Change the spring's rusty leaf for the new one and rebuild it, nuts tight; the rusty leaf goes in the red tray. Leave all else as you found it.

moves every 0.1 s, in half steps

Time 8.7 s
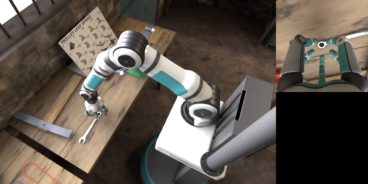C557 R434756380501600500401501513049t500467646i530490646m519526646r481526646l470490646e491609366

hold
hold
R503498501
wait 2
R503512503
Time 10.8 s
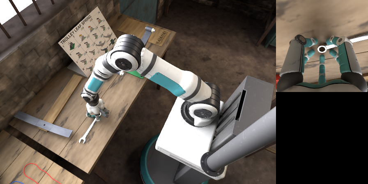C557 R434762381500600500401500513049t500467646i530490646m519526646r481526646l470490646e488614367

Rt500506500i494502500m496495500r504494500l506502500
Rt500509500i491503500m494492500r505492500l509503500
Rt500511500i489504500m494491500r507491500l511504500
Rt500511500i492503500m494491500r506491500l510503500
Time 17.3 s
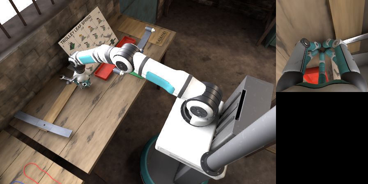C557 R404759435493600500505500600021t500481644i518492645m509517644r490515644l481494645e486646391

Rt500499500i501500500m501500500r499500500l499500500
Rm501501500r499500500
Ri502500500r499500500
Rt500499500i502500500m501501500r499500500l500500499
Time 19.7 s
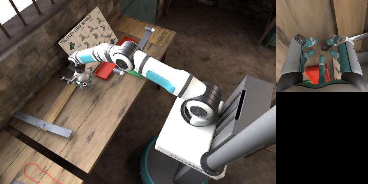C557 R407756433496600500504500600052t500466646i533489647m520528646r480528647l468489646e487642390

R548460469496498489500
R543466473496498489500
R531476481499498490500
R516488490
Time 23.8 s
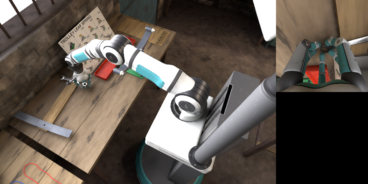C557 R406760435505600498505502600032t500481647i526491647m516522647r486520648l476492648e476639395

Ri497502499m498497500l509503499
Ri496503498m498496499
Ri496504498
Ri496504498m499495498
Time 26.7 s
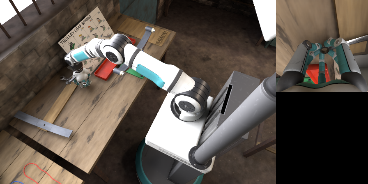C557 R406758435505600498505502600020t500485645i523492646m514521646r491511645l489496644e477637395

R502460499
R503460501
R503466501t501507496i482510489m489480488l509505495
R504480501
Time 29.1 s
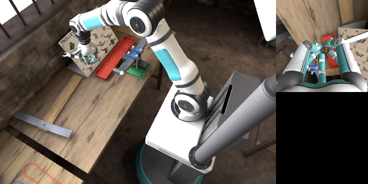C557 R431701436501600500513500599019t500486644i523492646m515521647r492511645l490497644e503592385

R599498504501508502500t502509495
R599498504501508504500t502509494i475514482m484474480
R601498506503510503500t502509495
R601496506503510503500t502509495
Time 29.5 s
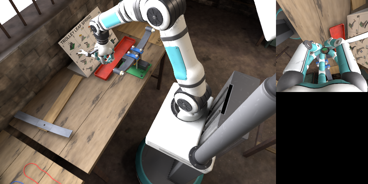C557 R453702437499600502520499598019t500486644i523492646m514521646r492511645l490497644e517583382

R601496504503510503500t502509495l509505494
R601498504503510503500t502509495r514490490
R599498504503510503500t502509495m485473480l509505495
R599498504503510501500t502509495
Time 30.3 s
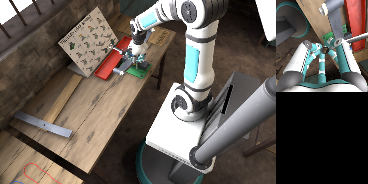C557 R497702439495600506534496594019t500486645i523492646m514521646r492511645l489496645e540573370

R601498504503510503500t502508495
R601500504503510501500t502508495i475514481
R599504504504508501500t502509496r514491491
R594512504504508501500t502509496l508505496
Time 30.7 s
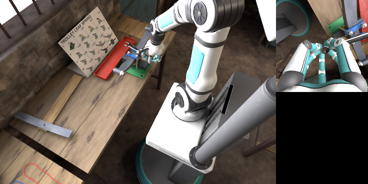C557 R518703440493599509540494591019t500486645i523492645m514521646r492511645l489497645e547571364

R585530503503508501500t502509496
R571544503503508501500t502509495r515491491
R541546503t502509495i475514482m485473480l508505495
R515538501t502509495
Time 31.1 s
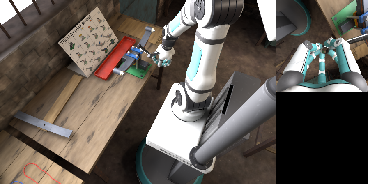C557 R531712440493599510545494589019t500486645i523492645m514521646r491511645l489497645e548572368

R502522499t502509495r515491490
R500506500t502509495
Rt502509495
Rt502509495
Rt502509495
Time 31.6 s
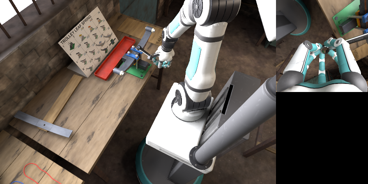C557 R531714440493599510545494589019t500486645i523492645m514521646r492511645l489497645e548572371

Rt502509495l507505496
Rt502509495
R497500499t502509495
Rt502509495
Rt502509495
Rt502509495
Rt502509495
Rt502509495 B496502500
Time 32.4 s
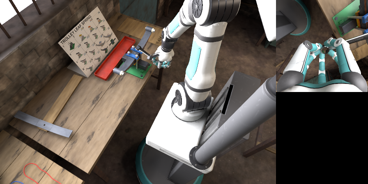C557 R531714440493599510545494589019t500486645i523492645m514521646r491511645l489497645e548572371

Rt502509495 B486507500
R503496497503500501500t502509495 B475513500
Rt502509495 B470516500
Rt502509495 B475513501
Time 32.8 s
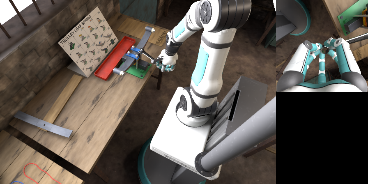C557 R537714431493599511545493589019t500486645i523492645m514521646r491511645l489497645e554572362

Rt502509495 B488506500
Rt502509495
Rt502509495
Rt502509495
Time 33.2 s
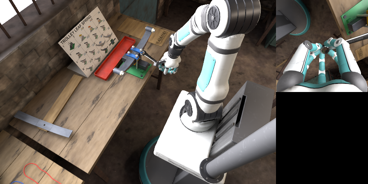C557 R538714429493599511544493589019t500486645i523492645m514521646r491511645l489497645e556572360

Rt502509495
Rt502509495
Rt502509495
Rt502509495
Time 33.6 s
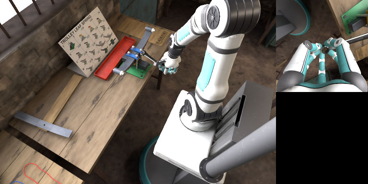C557 R539714429493599511545493589019t500486645i523492645m514521646r491511645l489497645e556572360

Rt502509495
Rt502509495
R502500499t502509495
R504512499t502509495
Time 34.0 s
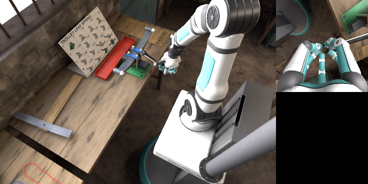C557 R539714429493599511545493589019t500486645i523492645m514521646r491511645l489497645e556572360

R504528501t502509495
R499540504500502500500t502509495
R492544509t502509495
R486534509t502509495
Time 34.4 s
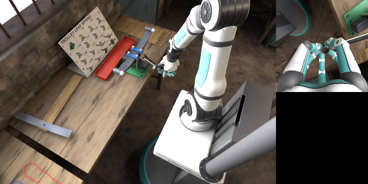C557 R538723430494599510545494589019t500486645i523492645m514521646r491511645l489497645e554575369

R484518508t502509495
R489506504t502509495
Rt502509495
Rt502509495
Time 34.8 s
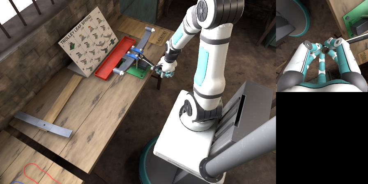C557 R536725431494599511545493589019t500486645i523492645m514521646r491511645l489497645e552576372

Rt502509495
Rt502509495
R500498500t502509495
Rt502509495
R499500503498498501500t502509495
R496504506496496499500t502509495
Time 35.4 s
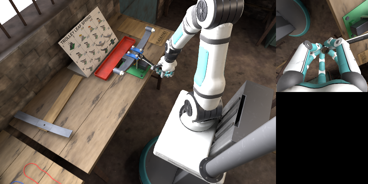C557 R536725431494599509544494589019t500486645i523492645m514521646r491511645l489497645e552576373

R494504506t502509495
R492502507500498500500t502509495
R491498505t502509495
R491498503t502509495
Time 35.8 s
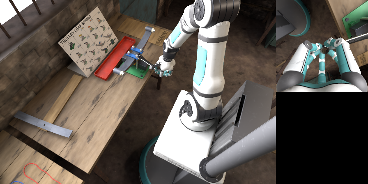C557 R534726433494599508543495590019t500486645i523492645m514521646r491511645l489497645e551577375

R491498503t502509495
R491498503t502509495
R491498505t502509495
R491498505t502509495
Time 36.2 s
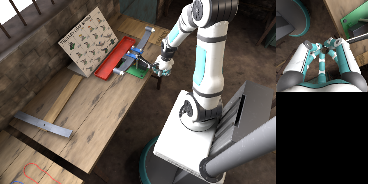C557 R531726434494599508543495590019t500486645i523492645m514521646r492511645l489497645e550578376

R491498505t502509495
R491498503t502509495
R491498503501500502500t502509495
R493496504t502509495
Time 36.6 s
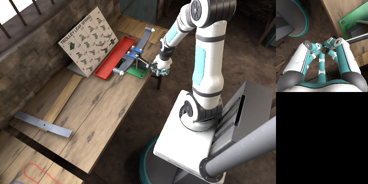C557 R529726435494600508543495590019t500486645i522492645m514521646r491511645l489497645e549578377

Rt502509495
Rt502509495
R499498503t502509495
Rt502509495
R502498506501498502500t502509495
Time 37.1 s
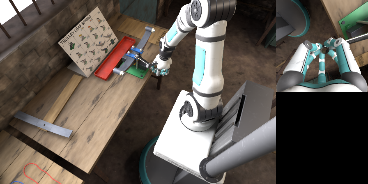C557 R529726435494600508543496590019t500486645i522492645m514521646r491511645l489497645e549578377

R506498511501494502500t502509495
R511498515503490501500t502509495
R513496519502488499500t502509495l507506496
R515496525502484499500t502509494r515491490
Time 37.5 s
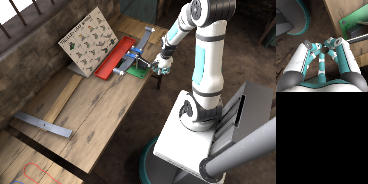C557 R531726437494600507535496593019t500485645i523492645m513520646r491510645l489496646e550579378

R522498535503480501500t502510494r515492491
R528498545503476501500t502510494
R532496557503470501500t502510495m487474481
R531496566503464501500t502510494l508505495
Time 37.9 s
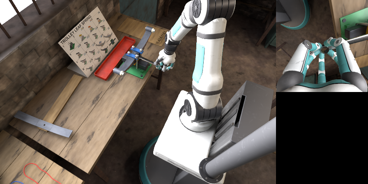C557 R537726446492600505516496599019t500485645i523491645m513519645r491510644l488497646e552581383

R528496569503462501500t502510494
R523498566503464501500t502511494r515493492
R517498562502466499500t502510495
R511498551502472499500t502510495
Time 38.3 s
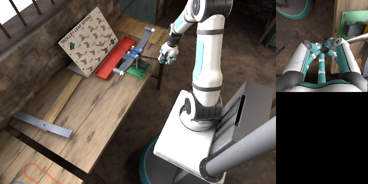C557 R541726459491600503489496599019t500485645i523491645m514520646r491510645l488497646e554585391

R507498533503482501500t502510495l509503495
R504496518503490501500t502510494
Rt502510494
Rt502510494
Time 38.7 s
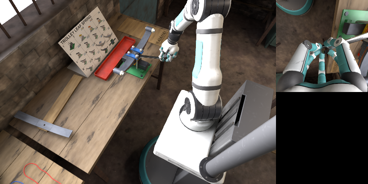C557 R542726463490600503482496598019t500486645i523491645m514520646r492510645l488497646e554587394

Rt502510495
Rt502510495
Rt502510495i476516482l509502495
Rt502510494
R501498497t502510494
Rt502510494
Rt502510495
Rt502510495
Rt502510495l510501495
R501498497t502510494l510501494
R504496492500502500500t502510494
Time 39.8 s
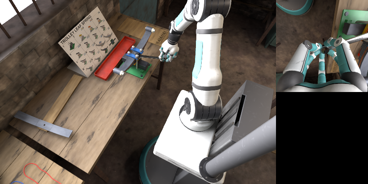C557 R542726462491600503482495598019t500486645i523491645m514520646r492510645l489497646e554587393

R511496490500504500500t502510494
R523494494501504502500t502510495
R534490499t502510495
R541482503t502510495r514493492
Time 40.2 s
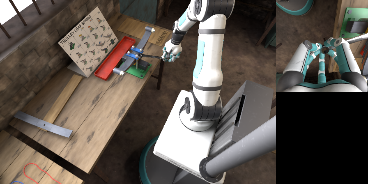C557 R547724462490599503484495599019t500486645i523492645m514520646r491510645l489496645e556586392

R543472502500502500500t502510494
R528456488500512500500t502510494
R509448471500522500500t502510494
R496462457500534500500t502510494i475515482
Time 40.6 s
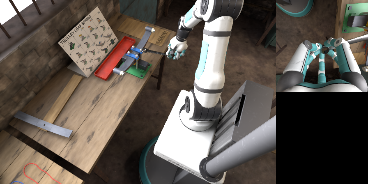C557 R552716459491600504496495600019t500486645i523492645m513520646r491510645l489496645e559582385

R490482446500542500500t502510494
R489496443500546500500t502510495
R490502444501546502500t502510495
R491514448501542502500t502510495
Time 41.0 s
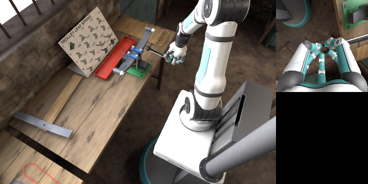C557 R550715447493599508530495595019t500486645i523492645m513520646r491510645l488496645e558577376

R489526455500536500500t502510494
R485534475500522500500t502510494
R483536499t502510494
R480528511t502510494
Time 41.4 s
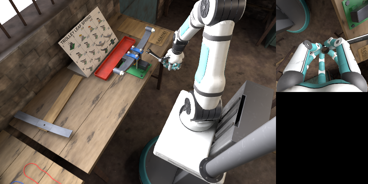C557 R546723443495600508543495590019t500486645i523492645m513520646r491510645l489496645e556578378

R480516511t502510494l509501495
R487506506501500502500t502510494
Rt502510494
Rt502510495i475514482
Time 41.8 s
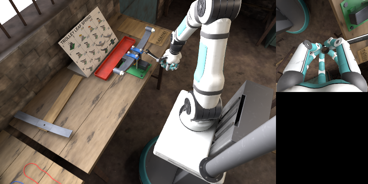C557 R544725444494600508543496590019t500486645i523492645m513520646r491510645l488496645e555580381

Rt502510495
Rt502510494
Rt502510494
R499498498t502510494m487473481
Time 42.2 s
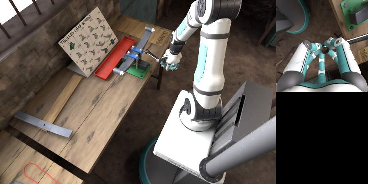C557 R544725444494600508543496590019t500486645i523492645m513520646r491510645l488496646e555579381

R496500501501498502500t502510494
R494502502501496504500t502510494
R493502504501494504500t502510494
R491502505501496504500t502510494
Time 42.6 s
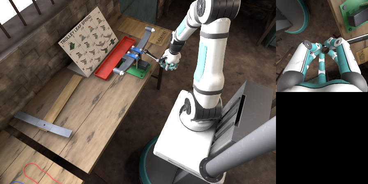C557 R543726445492599508540496592019t500486645i523492645m513520646r491510645l488496646e555580382

R491500503t502510495
R491498503t502510495
R491498503t502510494r515494492
R491498505t502510494
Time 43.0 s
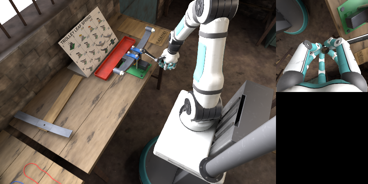C557 R540726446492599508540496592019t500486645i523492645m513520646r491510645l488496646e554581383

R491498505t502510494
R491498503t502510494m488473481
R491498503t502510494
R491498503t502510494
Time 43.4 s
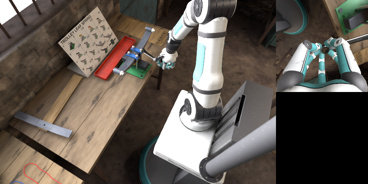C557 R538726448492599508540496592019t500486645i523492645m513520646r491510645l488496645e553581384

R491498503t502510494
R491496505t502510494
R493496504t502510494
R496498501t502510494
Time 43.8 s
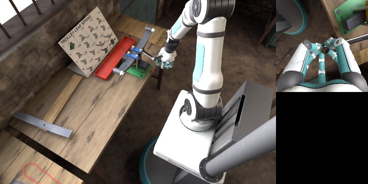C557 R536726448492599508540496592019t500486645i523492645m513520646r491510645l488496646e552581384

R498498501501498502500t502510494
Rt502510494l510501495
Rt502510494
Rt502510494i474514481
R502498506502498499500t502510494
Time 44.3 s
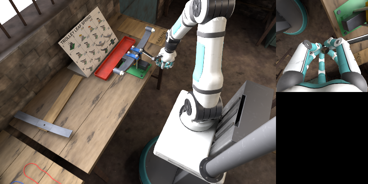C557 R536726449491599507539497592019t500485645i523492645m513520646r491510645l488496646e552582384

R508498510502492499500t502510494
R511496515501488502500t502510494
R513496519501488502500t502510494
R517498524503484501500t502511494i474514481
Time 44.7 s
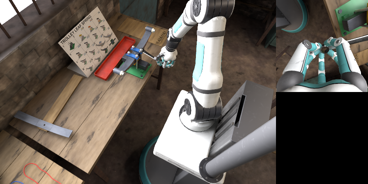C557 R538726451491599506531497595018t500484645i523491646m513519645r491508644l489494646e553582386

R522496535503480501500t502511494r514496493l509504495
R529496547502474499500t502512494m489474482
R533496559502468499500t502512494r514497494
R531496566503464501500t502512494i473514481
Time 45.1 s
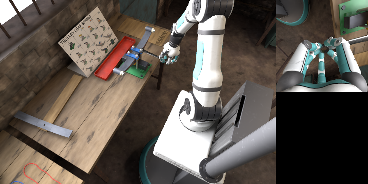C557 R544726460490599504510497599018t500484645i524491646m513519645r491508644l489495646e555585391

R527496567503462501500t502512493
R520498565503464501500t502512493
R516498560503468501500t502512493
R510496547503474501500t502512493
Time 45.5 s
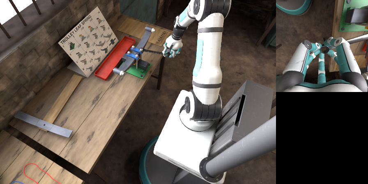C557 R548726473489599501485497599018t500485645i523491645m514519645r492509644l489495646e557591399

R506496530502482499500t502512493m489474482
R503496514502490499500t502511493
Rt502511493
Rt502511494
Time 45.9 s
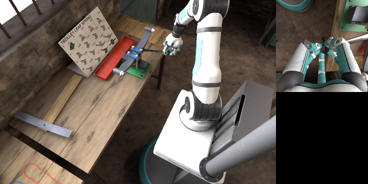C557 R549726476489599501478497598018t500485645i523491645m514519645r492509644l489495646e558593401

Rt502511494
Rt502511494
R502498495501502502500t502511494l510503494
R507498489501504502500t502511494
R518496490t502511494
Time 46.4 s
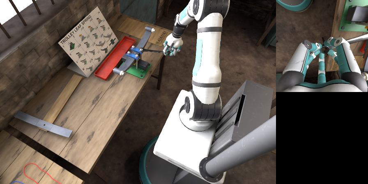C557 R549726475489599501480497598018t500485645i523491645m514519645r492509644l489495645e558593401

R531492498t502511493
R543482502t502511494
R549470502t502511494
R532446500500498500500t502511494
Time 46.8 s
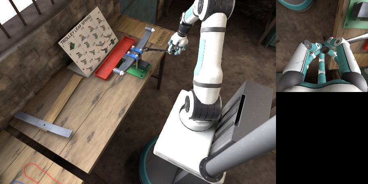C557 R558722476489599501480496598018t500485645i523491645m514519645r492509644l489496645e562592399

R505424496500494500500t502511494l509502495
R468428488500482500500t502511494
R435450478500468500500t502511494
R416472471498458501500t502511494
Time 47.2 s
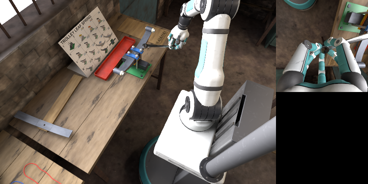C557 R552709473489599500467496594018t500485645i523491645m514519645r492509644l489495645e559586392

R410486472498454501500t502511494
R409494470501454502500t502511493
R411494469501454502500t502511493
R411496469501454502500t502511494
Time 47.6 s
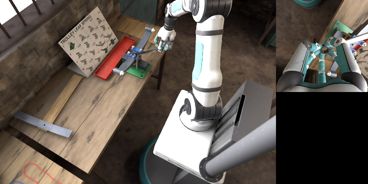C557 R532707467490599496436497577018t500485645i523491645m514519645r492509644l489495645e552584389

R409498470499454503500t502511494
R411496469499454503500t502511494
R412496471498456501500t502511494
R412496471500456500500t502511494m489474483
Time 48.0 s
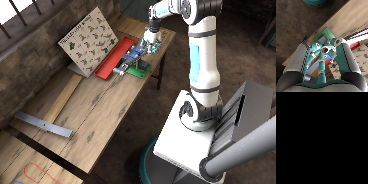C557 R512707461493599493414497550018t500485645i523491645m514519645r492509644l489495645e544585388

R411498469501454502500t502511494
R411496469499454503500t502511494
R411496469499454503500t502511493
R414496470499454503500t502511493
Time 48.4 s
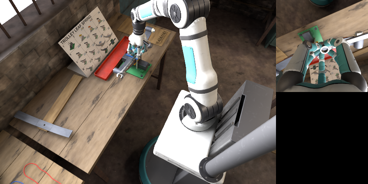C557 R492707455496599491401497517018t500485645i523491645m514519645r492509644l489496645e535587387

R414496470499454503500t502511493
R412498471498454501500t502511494l510501495
R411496469500454500500t502511494
R411496469501456502500t502511494r513496494
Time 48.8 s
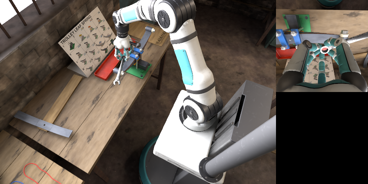C557 R472707448500599490402498481018t500486645i524491645m514519646r492509644l489495645e525590386

R412496471499456503500t502511494
R412498471498454501500t502511494
R412498471498454501500t502511494
R411496469499454503500t502511493m488474482
